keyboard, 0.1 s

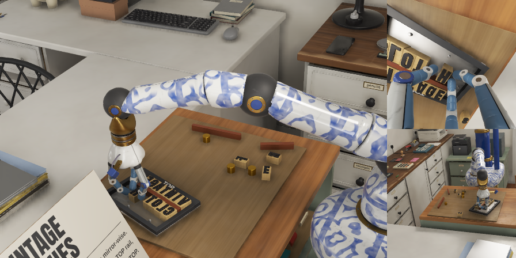R -203 944 1200, 0 100 0, -72 0 70, 25, tips 0 -38 146, 10 6 147, -10 6 147. Base. Camera 988, -2 54 84, 100 5 0

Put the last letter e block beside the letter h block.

> r5
